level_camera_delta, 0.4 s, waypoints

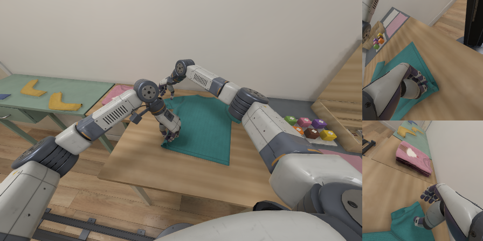R -85 446 633, -4 100 2, -85 -4 52, 53, tips 15 13 124, 21 81 125, 4 81 126, -13 81 122, -28 83 109. L -58 445 329, -19 98 6, -94 -20 29, 0, tips 17 -45 123, 22 -56 126, 4 -51 124, -12 -48 122, -28 -50 109. Base. Head -18 46. Camera 494, 0 72 69, 100 0 0

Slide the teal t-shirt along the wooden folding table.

R516506492499501499499t500500500i500500500m500500500r500500500l500500500 Lt499493498i499510496m500502499r500500500l500500500 B500500500 E501500
